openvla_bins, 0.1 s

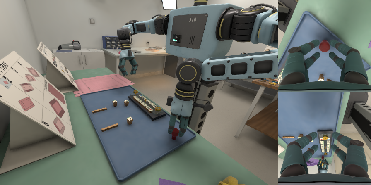R -61 -120 761, 12 98 16, 85 -19 49, 35, tips 19 -25 131, 19 26 131, -19 25 131, -19 -25 131. L 137 133 466, -5 90 44, -32 40 -86, 24, tips 19 20 131, 19 -20 130, -19 -19 131, -19 20 131. Base. Camera 374, 6 -90 -44

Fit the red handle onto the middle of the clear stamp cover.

128 128 128 128 128 128 79 128 128 128 128 128 128 128 128 128 128 128 128 128 129 129 128 128 128 56 128 128 128 128 128 128 128 128 128 128 128 128 128 128 128
